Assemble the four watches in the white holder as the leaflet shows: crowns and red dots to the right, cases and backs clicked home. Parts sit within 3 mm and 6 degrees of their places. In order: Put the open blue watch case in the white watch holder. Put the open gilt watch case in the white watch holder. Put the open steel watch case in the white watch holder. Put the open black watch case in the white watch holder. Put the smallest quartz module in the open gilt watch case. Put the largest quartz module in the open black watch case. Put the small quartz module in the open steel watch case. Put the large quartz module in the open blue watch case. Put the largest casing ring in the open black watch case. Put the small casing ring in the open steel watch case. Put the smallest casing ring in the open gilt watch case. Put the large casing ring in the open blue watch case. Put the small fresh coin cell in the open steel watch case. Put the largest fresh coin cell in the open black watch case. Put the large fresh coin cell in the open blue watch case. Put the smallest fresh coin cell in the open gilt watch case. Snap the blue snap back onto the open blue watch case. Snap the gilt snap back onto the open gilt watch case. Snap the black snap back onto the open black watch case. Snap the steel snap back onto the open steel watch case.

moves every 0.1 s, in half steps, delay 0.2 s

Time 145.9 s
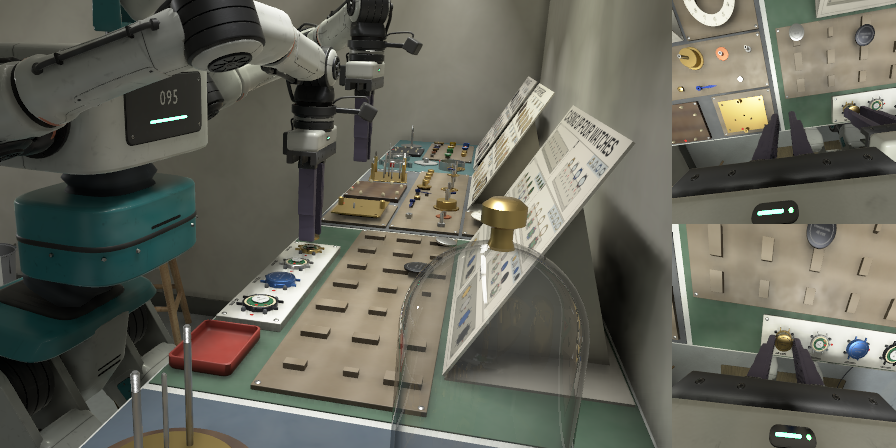C516 R493576495500600500477500403032e468496425 L514550537500600500477500403019e486503604

hold
R502508499
R502514499
R500514500
R498512501
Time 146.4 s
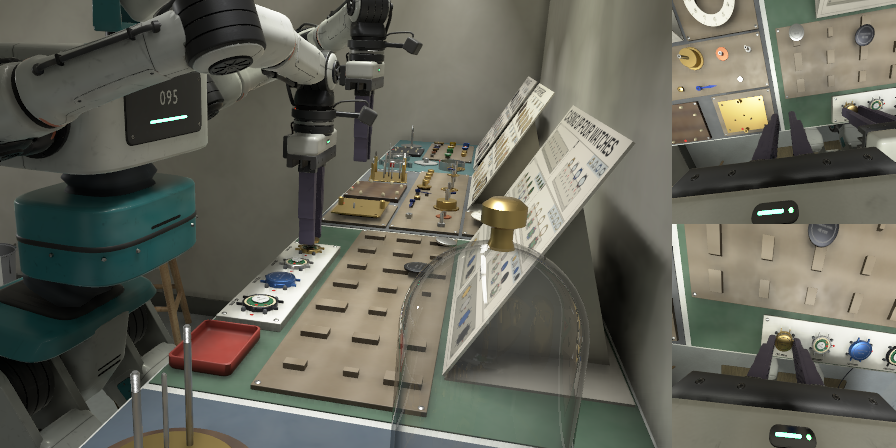C516 R493577495500600500477500403032e469497425 L514550537501600500477500403019e486503604

R498512501
R498514501
hold
hold
R498504501
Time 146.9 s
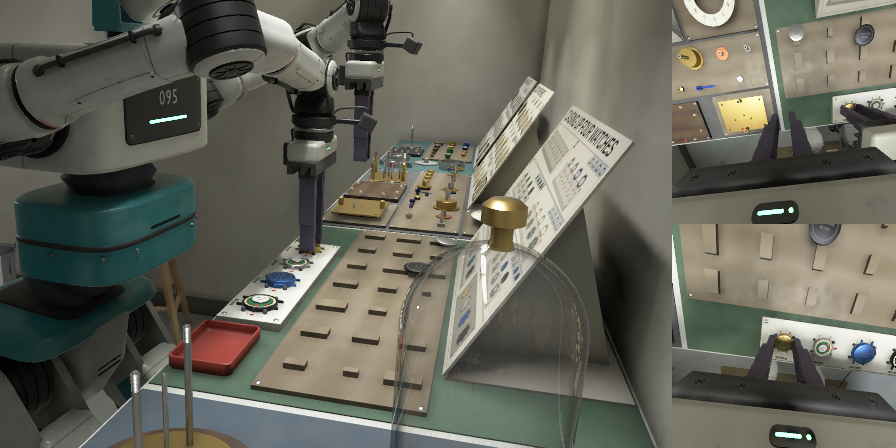C516 R493579495500600500477500403032e469498425 L514550537501600500477500403019e486503604

R497498500
R497496500
hold
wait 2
R498498501500500500510
R498498501500500500509
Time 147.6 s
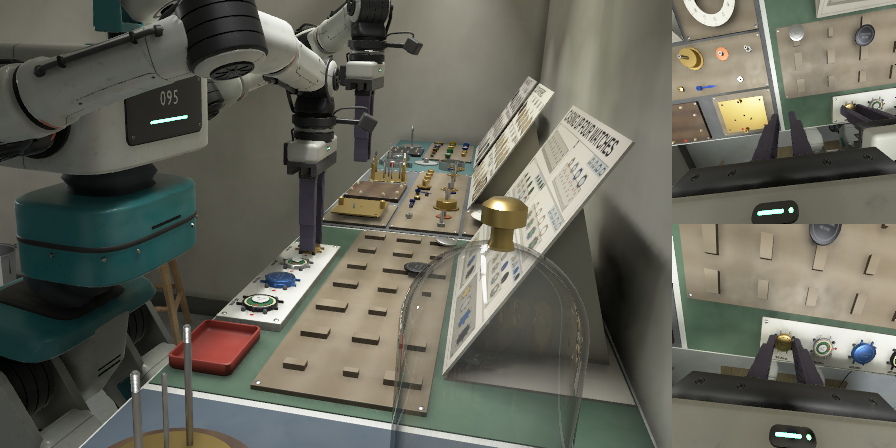C516 R493579495500600500477500403032e469498425 L514550537500600500477500403019e486503604

hold
R500500500
hold
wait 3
R500486500
R503474498500500500517
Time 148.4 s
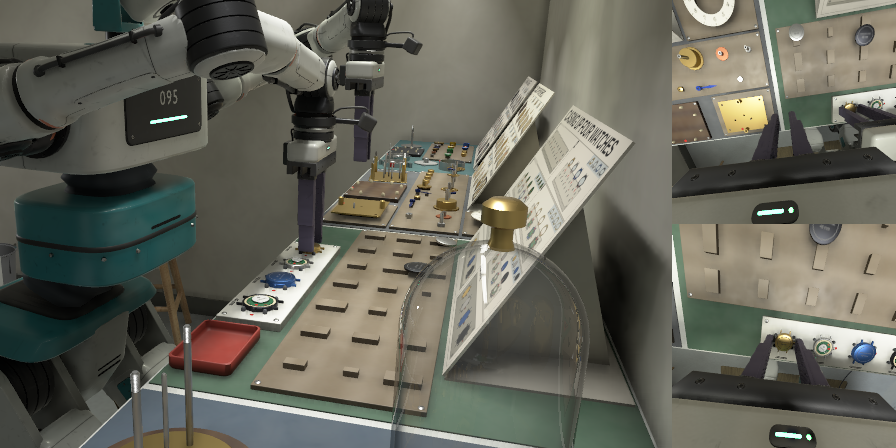C516 R493579495500600500477500403041e469498425 L514550537500600500477500403019e486503604

R525476490
R551484478
R575490468
R592492460
R598496458e507514512
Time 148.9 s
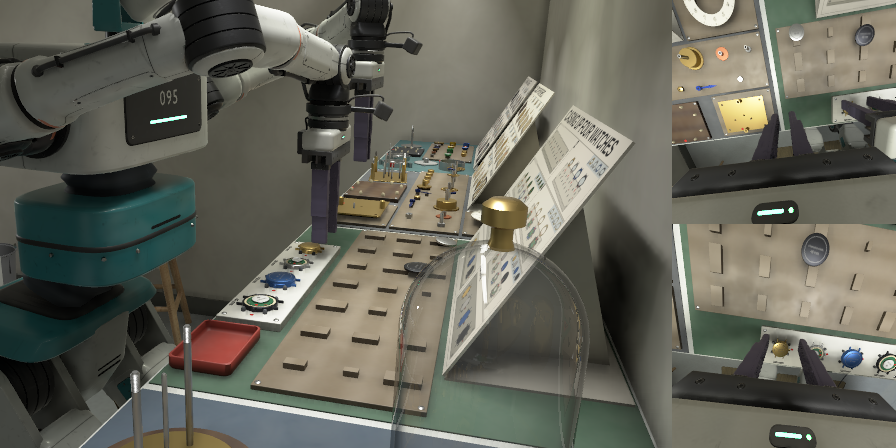C516 R501574491500600500477500403058e469497424 L514550537501600500477500403019e486503604

R598500458
R593500462
R586500465
R569500472
R549500482
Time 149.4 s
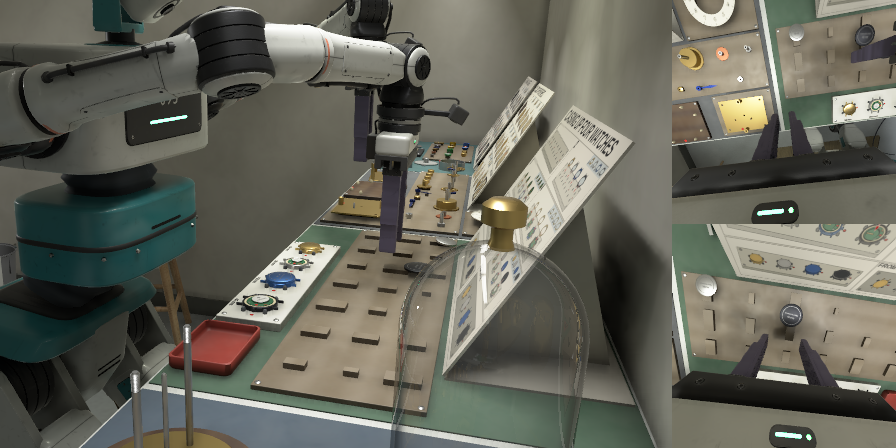C516 R526573480499600500477500403058e471503428 L514550537501600500477500403019e486503604

R526500491
hold
hold
hold
R501520502
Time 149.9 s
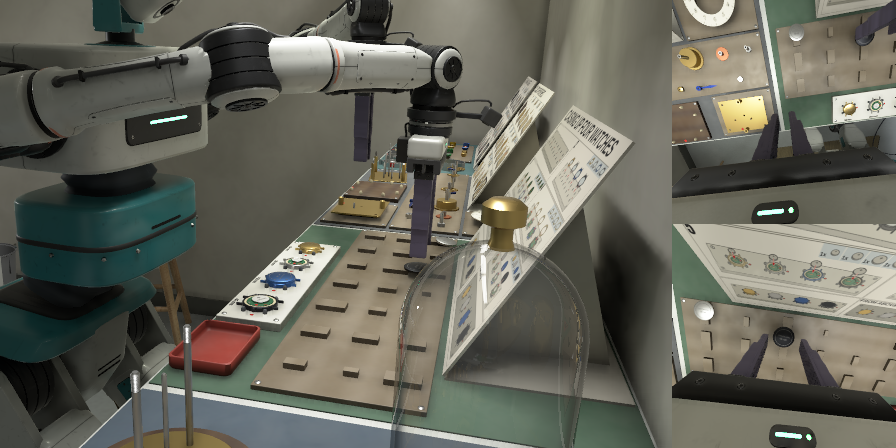C516 R535573476500600500477500403058e473507435 L514550537501600500477500403019e486503604

R501540502
R500536500
R500522500
R500510500
hold
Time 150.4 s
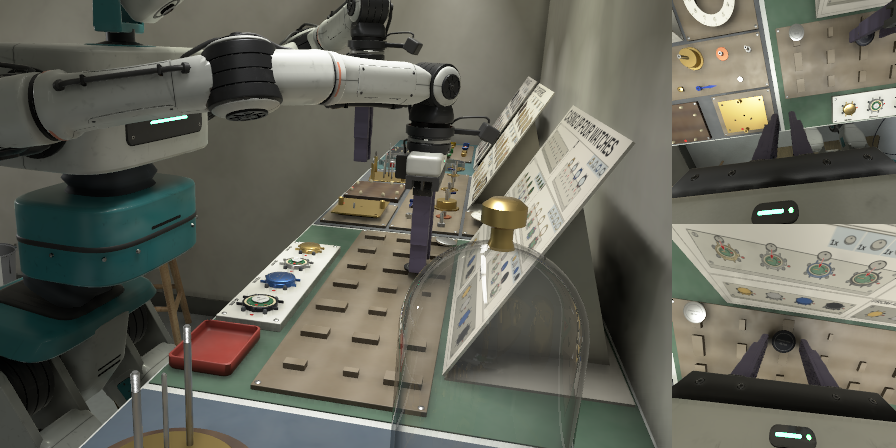C516 R535580476500600500477500403058e473510434 L514550537500600500477500403019e486503604

hold
R500500500500500500476
hold
hold
hold
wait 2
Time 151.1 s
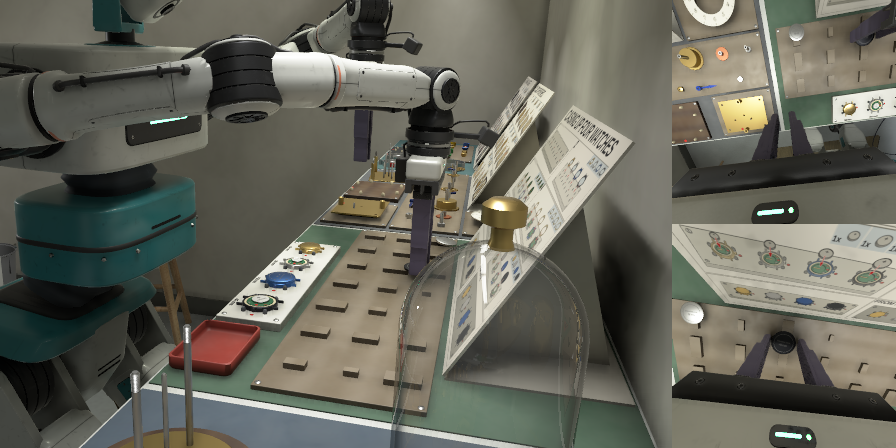C516 R535581476500600500477500403045e473511434 L514550537500600500477500403019e486503604

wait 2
R500484500
R496472498
R479474485
R456484467
R435488451
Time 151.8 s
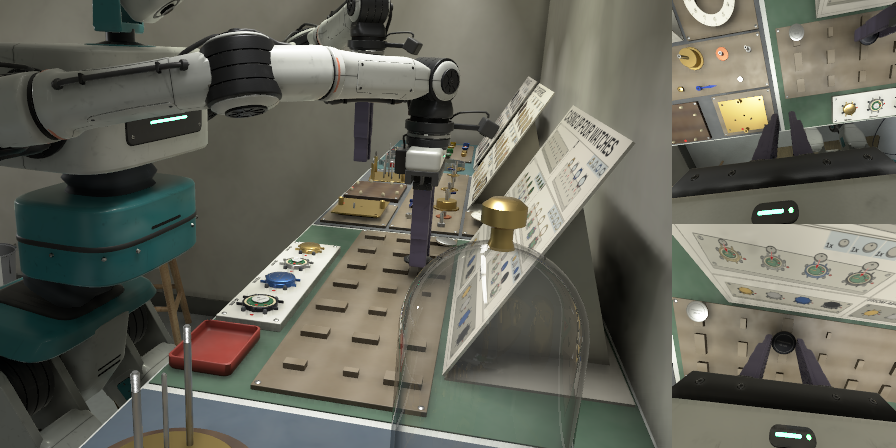C516 R534577476500600500477500403044e473509433 L514550537500600500477500403019e486503604

R419492443
R413494438e461470399
R414498436e456474409
R414500436
R413502438
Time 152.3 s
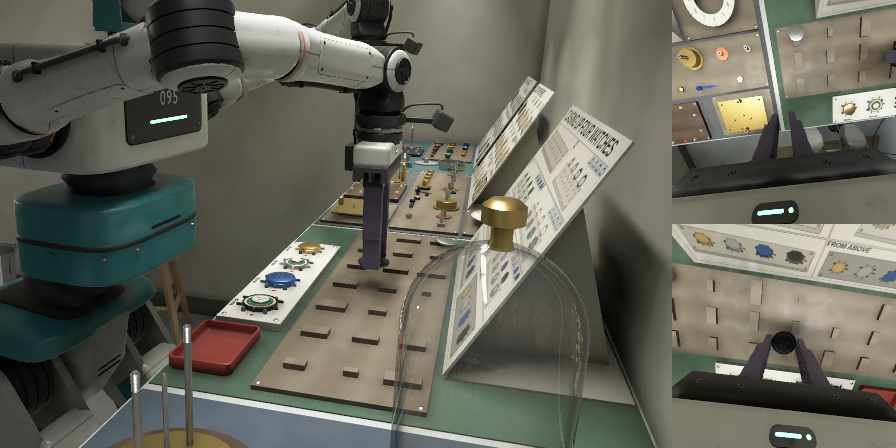C516 R515574462502600500477500403044e466501408 L514550537500600500477500403019e486503604

R413500438
R414500436
R419500440
R426500445e437496444
R441502456
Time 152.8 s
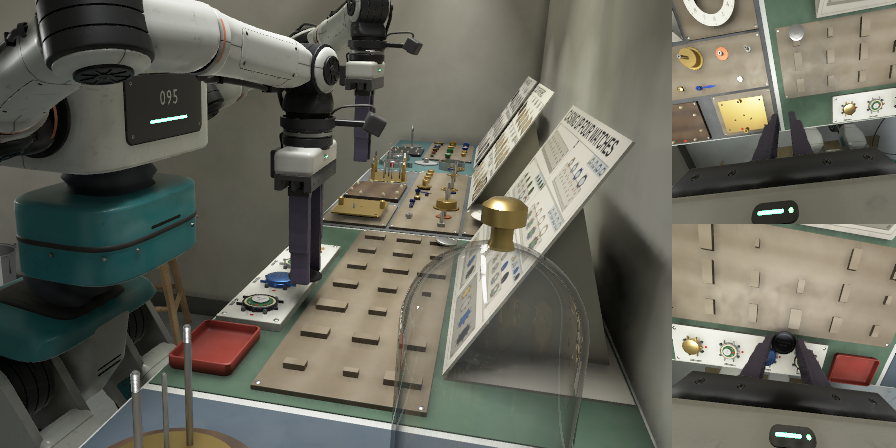C516 R491575445501600500477501403044e450498385 L514550537500600500477500403019e486503604

R459504471
R478510484
R494512495
hold
R502502499
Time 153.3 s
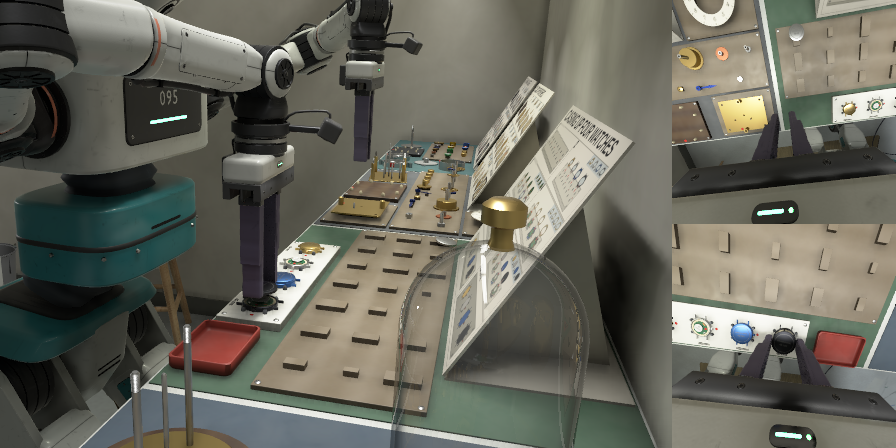C516 R479576436500600500477500403044e437498374 L514550537500600500477500403019e486503604

hold
hold
R500508500
R500514500
R500516500
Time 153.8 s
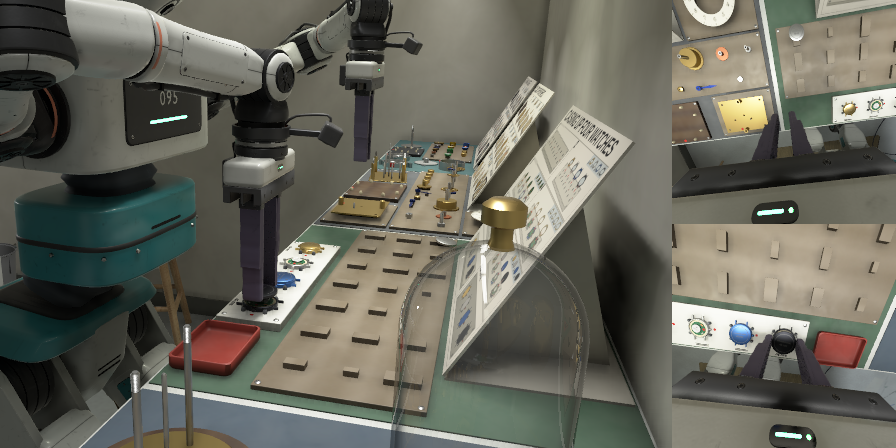C516 R479577436500600500477500403044e438499374 L514550537501600500477500403019e486503604

R500512500
R500512500
R500514500
hold
hold
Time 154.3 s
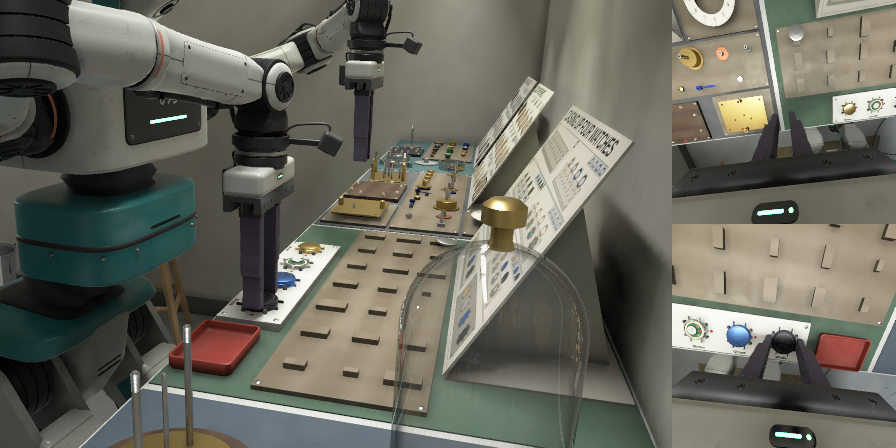C516 R479580436500600500477500403044e438500374 L514550537501600500477500403019e486503604

R499504498 L502500499
R499498498
R500496500
hold
hold
hold
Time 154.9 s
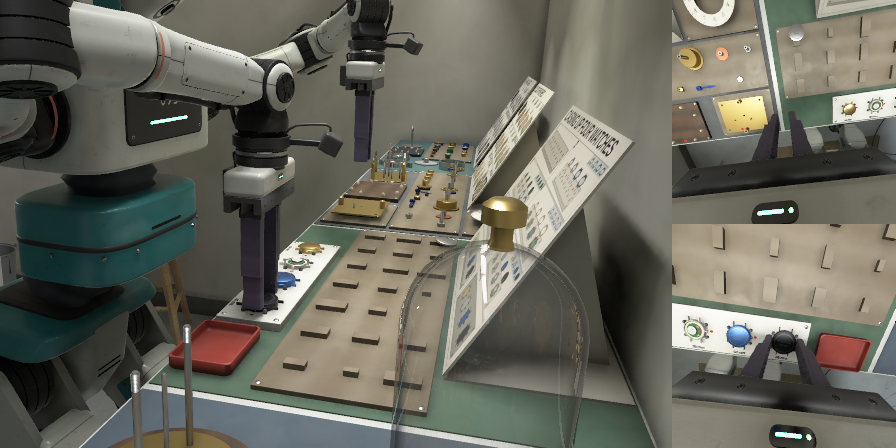C516 R479580436500600500477500403044e438500374 L514550537500600500477500403019e486503604

R500498500500500500510
R500500500500500500509
hold
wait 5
R500486500 L519512489501500502531
R499470496 L538524477501500504500
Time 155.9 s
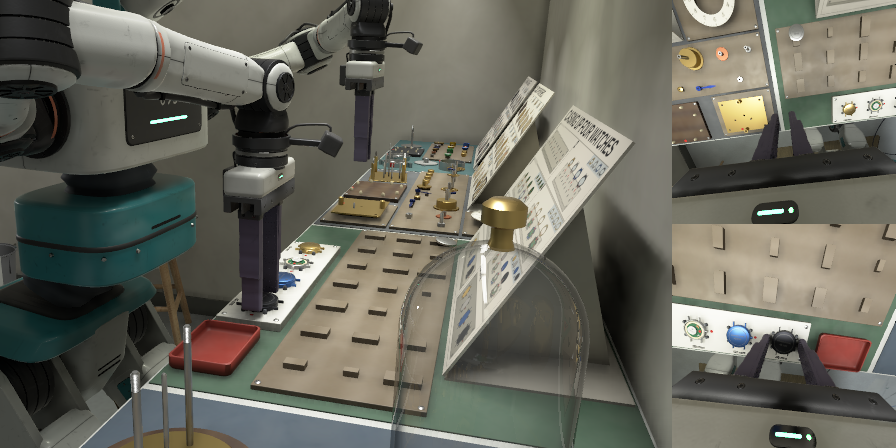C516 R479579436500600500477500403053e438500374 L514550537500600500477500403019e486503604

R501452477 L555534467502500506500
R501440454e458480483 L565540460504500505500
R501446433 L570542457504500505500
R500458418 L571542455502500503500e543500437
R501472413 L573544457502500503500e539502435
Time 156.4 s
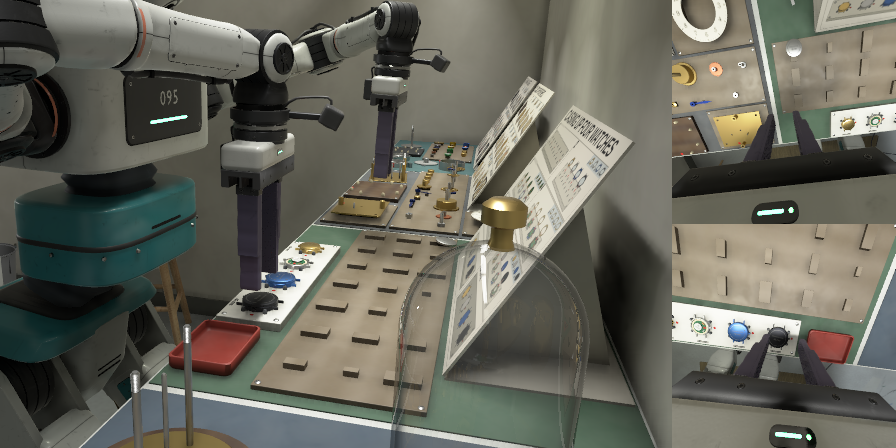C516 R479570431501600500477500403053e433497372 L526557530496600502477501403044e494503595

R501478413 L571544458502500503500
R501472413 L568542461502500503500
R502460412 L562536463502500503500
R502456417 L549528469501500502500
R500460426 L535520480500500500500
